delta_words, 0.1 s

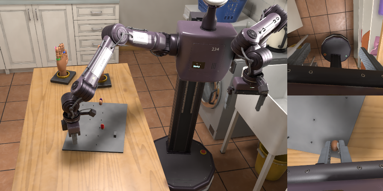R -253 911 890, 0 100 1, 32 1 -95, 18. L 414 645 839, 0 100 0, -100 0 0, 110. Base. Camera 1829, 3 59 81, 100 -6 0

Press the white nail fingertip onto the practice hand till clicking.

R left 17 up 29 away 25 cw 6 close 18 L right 1 away 1 B500500500
